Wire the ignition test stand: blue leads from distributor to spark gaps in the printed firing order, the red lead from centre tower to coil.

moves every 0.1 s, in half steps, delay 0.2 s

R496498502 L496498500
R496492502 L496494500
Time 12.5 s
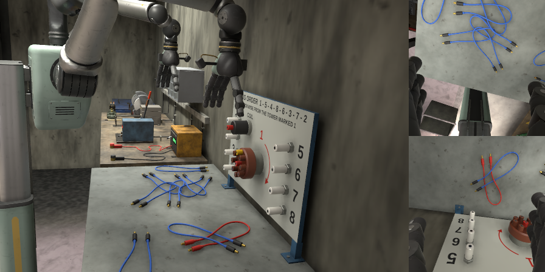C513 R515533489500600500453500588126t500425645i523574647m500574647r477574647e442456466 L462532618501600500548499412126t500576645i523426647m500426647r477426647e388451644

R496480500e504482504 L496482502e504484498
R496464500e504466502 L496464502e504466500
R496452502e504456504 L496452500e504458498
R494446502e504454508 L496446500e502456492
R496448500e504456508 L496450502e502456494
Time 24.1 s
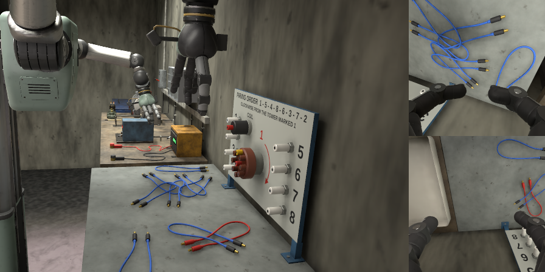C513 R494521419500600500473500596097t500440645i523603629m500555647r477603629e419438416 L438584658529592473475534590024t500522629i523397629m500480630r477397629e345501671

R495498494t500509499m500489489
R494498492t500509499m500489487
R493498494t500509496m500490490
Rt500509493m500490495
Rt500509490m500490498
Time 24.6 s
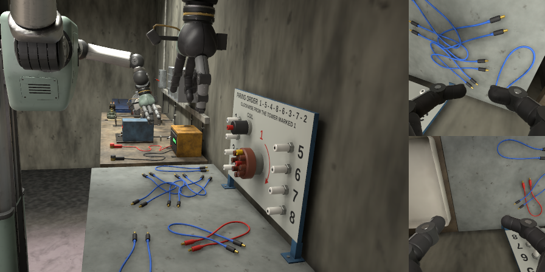C513 R494521419500600500473500596066t500451645i523603629m500535636r477603629e418438416 L438584658529592473475534590024t500522629i523397629m500480630r477397629e345501671

Rt500509487m500494499
R498498499t500509490m500494499
R497498497t500508494
R496502493501502498500t500507498m500497500
R492506485502504499500t500506500
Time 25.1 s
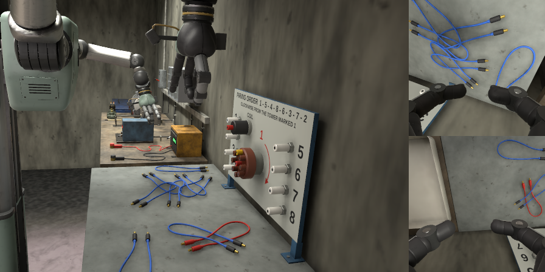C513 R494521419500600500473500596038t500467631i523603629m500523631r477603629e418438416 L438584658529592473475534590024t500522629i523397629m500480630r477397629e345501671

R488510478505506497500t500507501
R486514469506508495500t500504500m500497499
R483520464506510495500t500500501m500500501
R479528463506510495500t500502500m500501500
R478536462507512496500t500503499i500499501m500496498r500499501
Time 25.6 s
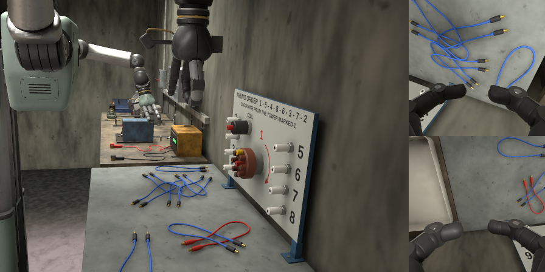C513 R492522416502600502477498597027t500475629i523603629m500520631r477603629e414441411 L438584658529592473475534590024t500522629i523397629m500480630r477397629e345501671

R479544465509512496500t500503500i500499500m500501500r500499500
R479552471512512495500
R479562477512512495500i500501499r500501499
R481568486514510496500i500502498r500502498e480560461
R486574498513508498500e486570461
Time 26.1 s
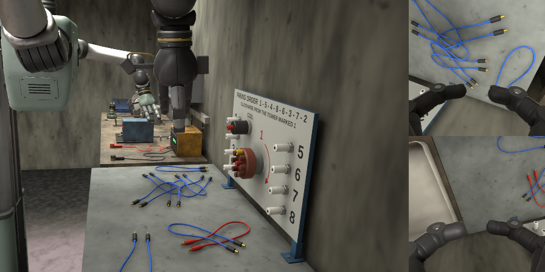C513 R487534405507599511489490599023t500478629i523600632m500519630r477600632e406451401 L438584658529592473475534590024t500522629i523397629m500480630r477397629e345501671

R492578512513506498500i500504496r500504496e493574465
R497578524515502498500i500504496r500504496e498572470
R502578538515500498500e505574474
R507574550513498498500e512574479
R513568558511496497500e519568485
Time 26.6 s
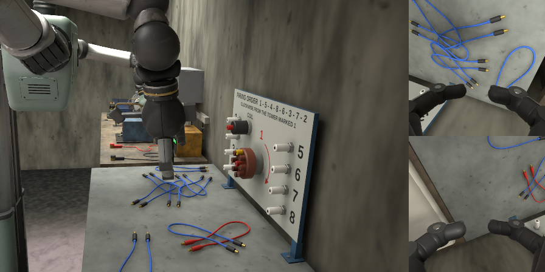C513 R484555407511597524495477597024t500478629i523599632m500520631r477599632e403470391 L438584658529592473475534590024t500522629i523397629m500480630r477397629e345501671

R515560565509494498500e529562492
R517554570507494498500e533560495
R519544572507492496500e534554499
R519536570506490495500e535542502
R517530565503490497500e538534505
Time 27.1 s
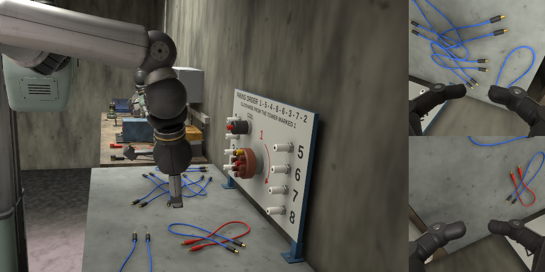C513 R488574424511594534490467594024t500478629i523599632m500520631r477599632e409489387 L438584658529592473475534590024t500522629i523397629m500480630r477397629e345501671

R515524563503490497500e538532505
R515516556501490496500e538526507
R513512549501492496500e533518509
R509508540501494496500
R508506531499494498500
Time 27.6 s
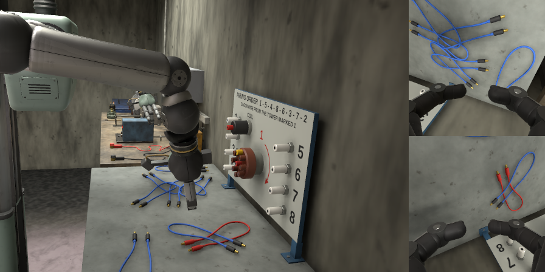C513 R494582442510592538480465591024t500478629i523599632m500520631r477599632e419498389 L438584658529592473475534590024t500522629i523397629m500480630r477397629e345501671

R505502524499494498500
R502500515
R500500506
hold
R498498499
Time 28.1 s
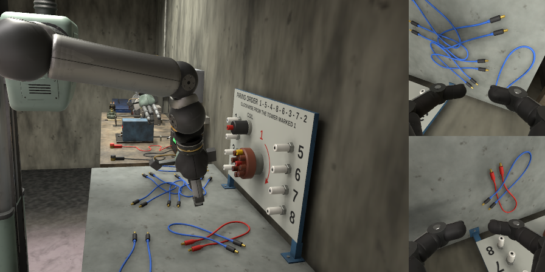C513 R497584451510592538474466590024t500478629i523599632m500520631r477599632e424500391 L438584658529592473475534590024t500522629i523397629m500480630r477397629e345501671

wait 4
R500500500
hold
hold
hold
R507512519498506499500
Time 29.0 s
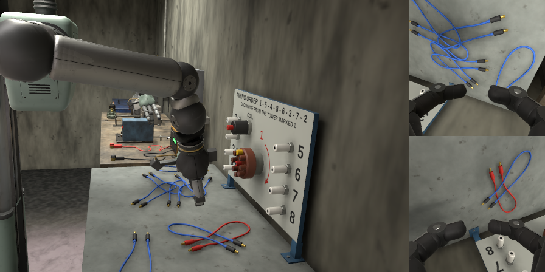C513 R497584451510592538475466590024t500478629i523599632m500520631r477599632e425501391 L438584658529592473475534590024t500522629i523397629m500480630r477397629e345501671

R520528539495514503500
R531544559491524504500e566522529
R540554572488534505500e582524542
R546560580486542504500
R545560582485546502500
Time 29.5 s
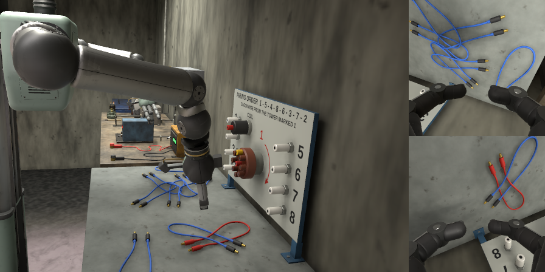C513 R503592461513594531488470595024t500478629i523599632m500520631r477599632e433504394 L438584658529592473475534590024t500522629i523397629m500480630r477397629e345501671

R541562582485548500500
R543564583488548499500
R539572580488548497500
R537578573489548495500
R530586561490548491500
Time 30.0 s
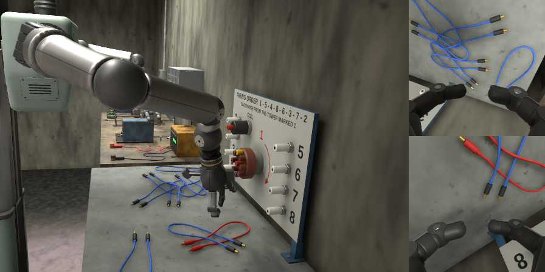C513 R516610483521597511531482593024t500478629i523599632m500520631r477599632e458514414 L438584658529592473475534590024t500522629i523397629m500480630r477397629e345501671

R523586544492544491500
R512576524493530494500
R504556507497516495500e507528541
R498532499
R497508495
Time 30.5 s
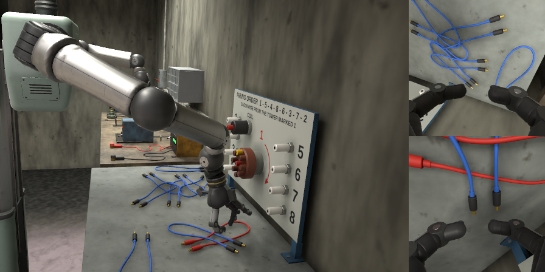C513 R523632496528596494562487578024t500478629i523599632m500520631r477599632e470529440 L438584659529592473475534590024t500522629i523397629m500480630r477397629e345501671

hold
hold
hold
hold
hold
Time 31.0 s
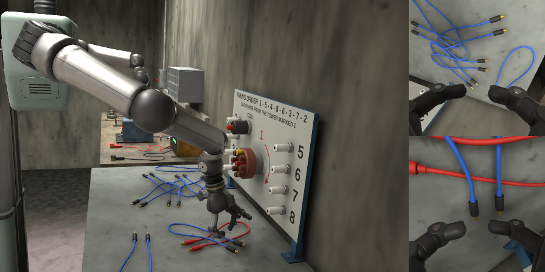C513 R523634496529596494563486577024t500478629i523599632m500520631r477599632e470530441 L438584658529592473475534590024t500522629i523397629m500480630r477397629e345501671

R499498498
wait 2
R504516495
R509534492
R510540493
R510538495
R504534495
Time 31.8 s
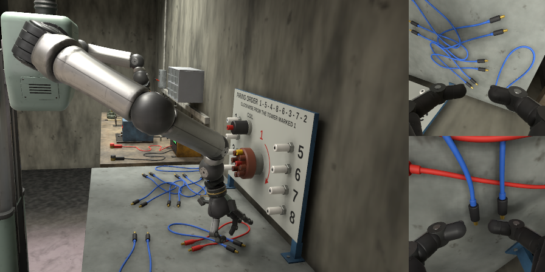C513 R525639495529596494563486577024t500478629i523599632m500520631r477599632e469532442 L438584658529592473475534590024t500522629i523397629m500480630r477397629e345501671

R501526496
R499522498
R497520497
R499510498
Rt500499501
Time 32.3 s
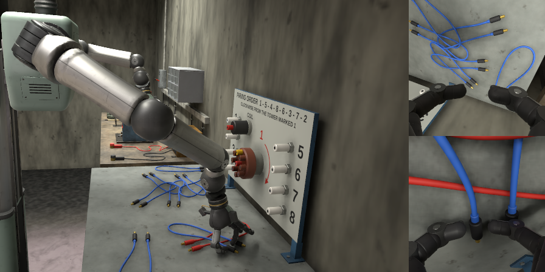C513 R526647494529596494563486577024t500479629i523599632m500520631r477599632e469536446 L438584658529592473475534590024t500522629i523397629m500480630r477397629e345501671

hold
hold
Rt500502501i500504497m500496500r500504497
Rt500504501m500495500
Rm500495500
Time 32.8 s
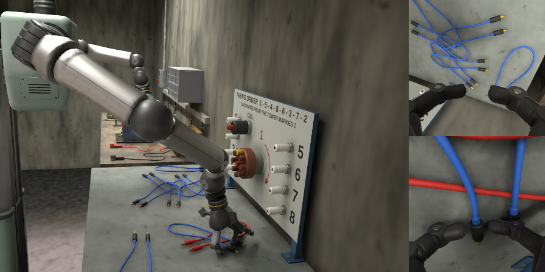C513 R526647494529596494563486577024t500479628i523599632m500520631r477599632e469537446 L438584658529592473475534590024t500522629i523397629m500480630r477397629e345501671

Rt500503501m500495500
Rt500503500m500496500
Rm500496500
Rt500503501m500498501
Rt500501499i500499501m500495497r500499501
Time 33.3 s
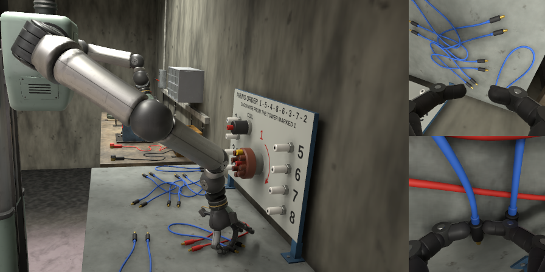C513 R526648494529595494563486577012t500484628i523602629m500513630r477602629e468537446 L438584658529592473475534590024t500522629i523397629m500480630r477397629e345501671

Rt500508495i500496503m500484490r500496503
Rt500514490i500494505m500475481r500494505
R499504498t500516490i500494505m500475481r500494505
Rt500517489i500494505m500473480r500494505
Ri500494505r500494505
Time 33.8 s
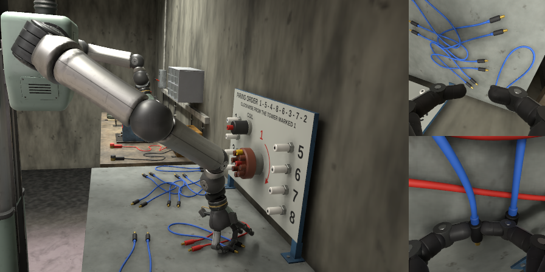C513 R526648494529595494563485577009t500485628i523598633m500511629r477598633e468537446 L438584658529592473475534590024t500522629i523397629m500480630r477397629e345501671

Rt500517489i500493505r500493505
Rt500518489m500472479
R499488498
R497458495t500519488i500494504m500472478r500496502
R499424498t500518488i500494504m500473479r500496502e511462482
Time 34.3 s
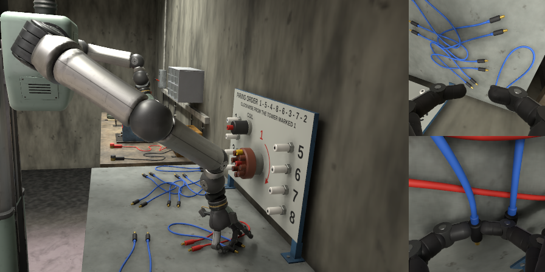C513 R526648495529595495562485577008t500485628i523593637m500511630r477590639e468537446 L438584658529592473475534590024t500522629i523397629m500480630r477397629e345501671

R496398499t500514491i500494503m500477484r500494503e513450477
R496386501t500513492i500496502m500479486r500494503e512446479
R496384501t500515491m500477483r500495503
R498380501t500516490i500497502m500474481r500496502
R495382503t500518488m500472478e512442493
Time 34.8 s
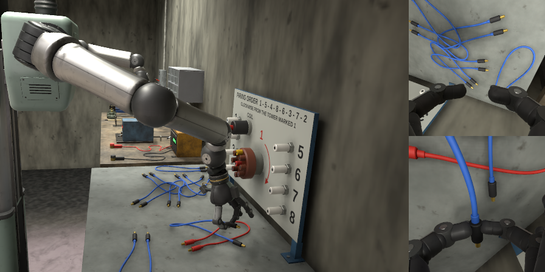C513 R525624495529595494562485577008t500486628i523584643m500511631r477582643e470527439 L438584658529592473475534590024t500522629i523397629m500480630r477397629e345501671

R494380507t500519487i500498501m500471476r500499500e518416501
R492382512499500502500i500500499r500499500e520394510
R489384516i500501499r500499500e517390520
R486386521i500499500e508386521
R484388527i500497501e503384532
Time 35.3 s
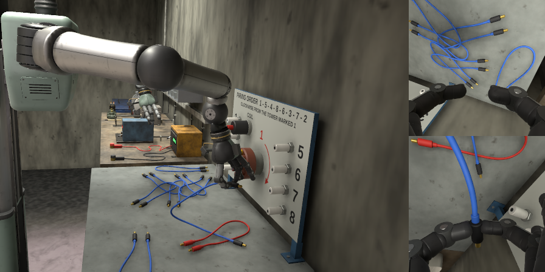C513 R524591497529595494562485577007t500486628i523581644m500511631r477578645e473506437 L438584658529592473475534590024t500522629i523397629m500480630r477397629e345501671

R483386530499498502500e495380538
R481388536498492501500e485378544
R480392540497482503500e474378547
R478394540497476503500t500517489i500499501m500472479r500499500e469396541
R478392541495472503500t500514491i500498501m500476483e474424534
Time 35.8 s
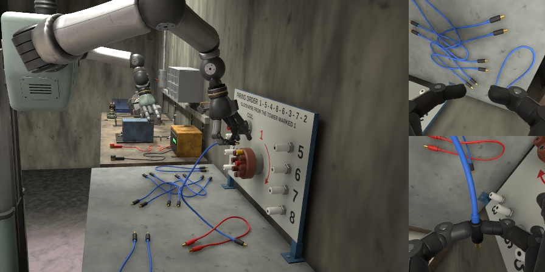C513 R520561506529596495559486580007t500486628i523578645m500511631r477578645e473474444 L438584658529592473475534590024t500522629i523397629m500480630r477397629e345501671

R480396540495464503500t500511493i500496502m500481487r500497501e470432533
R483402539495456503500t500509495i500497501m500484491r500498501e464432531
R490434522493448502500t500511494i500499500m500482488r500500501e473454515
R504490495493442502500t500513492i500501499m500479485r500501500e495496490
R517540470493444502500t500515491i500502499m500476483r500502499e513530468
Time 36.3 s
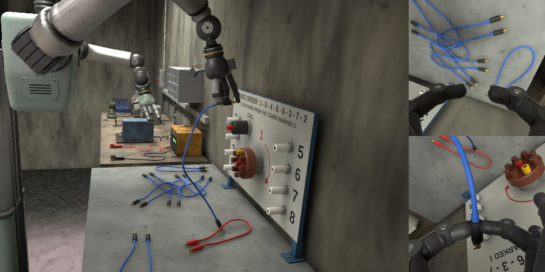C513 R516533518528596499529492595008t500486629i523575646m500511631r477575646e463450453 L438584658529592473475534590024t500522629i523397629m500480630r477397629e345501671

R527578449494454500500t500516489m500474480e520548460
R529596444496464501500t500518487m500472477e522558459
R527602443498470499500t500517488m500472478e523572455
R527596449499476498500t500518488e521570462
R530598453498480499500t500519487m500471476e522576473
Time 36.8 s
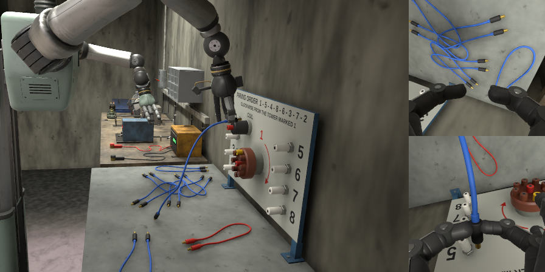C513 R521547509525597505488499599007t500486629i523577645m500511631r477577645e465457444 L438584658529592473475534590024t500522629i523397629m500480630r477397629e345501671

R540596462498488499500t500517489m500473479r500499500e524572488
R549596473t500518487m500471476e526562510
R549580487
R544558498r500501500e522548525
R530532504e516540517
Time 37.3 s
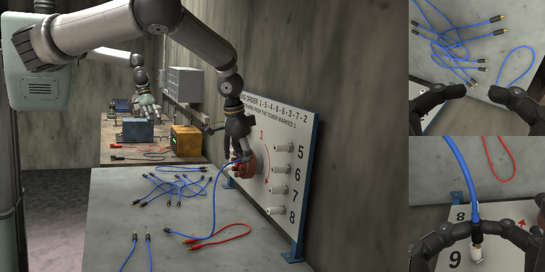C513 R531575498525597507473500596007t500486629i523577645m500511631r477577645e471476439 L438584658529592473475534590024t500522629i523397629m500480630r477397629e345501671

R510510501t500517488m500472478
Rt500515490m500474481r500499501
Rt500512492i500497501m500479485r500496502
Rt500509495m500484490
R499500498i500499501r500499500
